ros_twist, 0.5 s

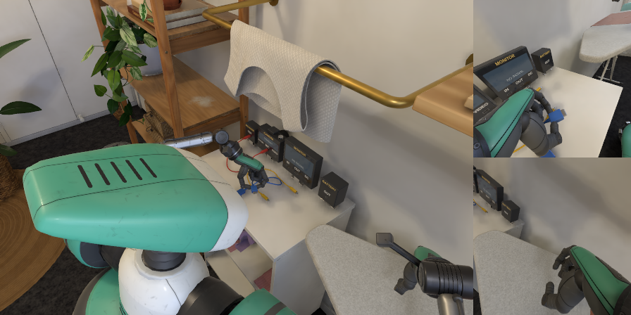R 432 -343 202, 0 15 -99, 100 0 0, 15, tips 17 25 106, 17 68 108, 7 43 74, -10 40 66, -21 39 59. L 537 167 55, -27 -30 -91, -72 69 -1, 8, tips 19 -30 107, 18 -61 109, 7 -45 62, -10 -43 56, -22 -42 51. Base. Camera -75 -315 868, 56 51 -65, 66 -75 -2

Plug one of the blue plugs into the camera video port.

right_twist: {linear: {x: 0.000, y: 0.000, z: 0.000}, angular: {x: 0.00, y: 0.00, z: 0.00}}
right_gripper: {position: 0.015}
right_thumb: {thumb_x: 0.000, thumb_y: 0.000, thumb_z: 0.000}
right_index: {index_x: 0.000, index_y: 0.000, index_z: 0.000}
right_middle: {middle_x: 0.000, middle_y: 0.000, middle_z: 0.000}
right_ring: {ring_x: 0.000, ring_y: 0.000, ring_z: 0.000}
right_little: {little_x: 0.000, little_y: 0.000, little_z: 0.000}
left_twist: {linear: {x: 0.065, y: 0.061, z: 0.010}, angular: {x: -0.02, y: 0.03, z: 1.47}}
left_gripper: {position: 0.000}
left_thumb: {thumb_x: 0.000, thumb_y: 0.000, thumb_z: 0.000}
left_index: {index_x: 0.000, index_y: 0.000, index_z: 0.000}
left_middle: {middle_x: 0.000, middle_y: 0.000, middle_z: 0.000}
left_ring: {ring_x: 0.000, ring_y: 0.000, ring_z: 0.000}
left_little: {little_x: 0.000, little_y: 0.000, little_z: 0.000}
cmd_vel: {linear: {x: 0.000, y: 0.000}, angular: {z: 0.000}}
